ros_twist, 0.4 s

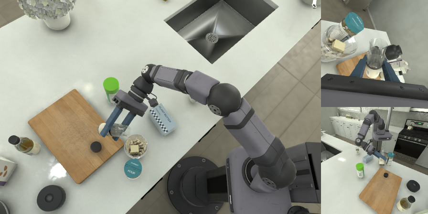R 602 -125 180, 50 76 -42, 67 -4 74, 48. Camera 499 86 1024, -9 -37 -93, -99 -2 11

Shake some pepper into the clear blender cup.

twist: {linear: {x: 0.016, y: 0.084, z: 0.020}, angular: {x: -0.10, y: -0.19, z: 0.24}}
gripper: {position: 0.038}
